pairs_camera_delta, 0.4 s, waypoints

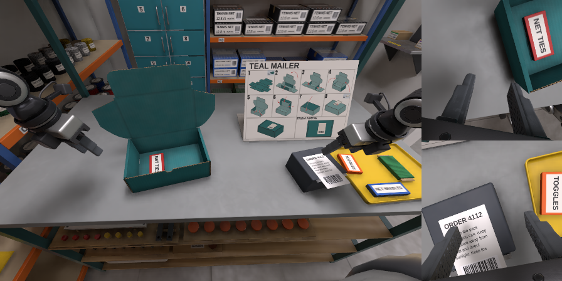R 380 27 499, -4 42 91, 99 -7 8, 77. L -323 24 454, 15 55 82, 95 14 -27, 40. Base. Head -15 45. Camera 499, 0 -71 -71

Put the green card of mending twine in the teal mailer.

R: position x=+155 y=+8 z=-2 rotation rx=-0.3 ry=+1.7 rz=+1.5 | L: position x=+0 y=+0 z=+0 rotation rx=+0.0 ry=+0.0 rz=+0.0 | base forward=+0 left=+0 turn_left=+0.0
